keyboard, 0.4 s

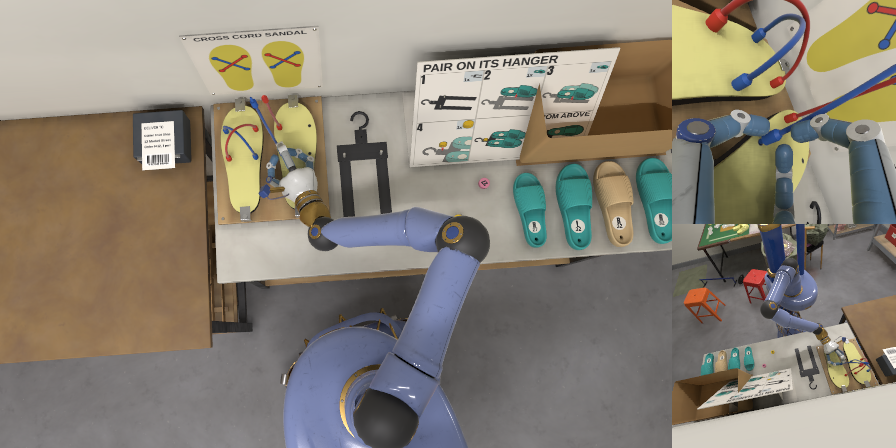R -136 1338 415, -42 32 85, 71 -47 52, 22, tips 0 -24 136, 14 8 132, -15 9 133. Base. Camera 2160, -1 98 18, 100 1 0

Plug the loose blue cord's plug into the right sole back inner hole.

> r1 w1 z13 thumb 0 8 -4 index 4 3 0
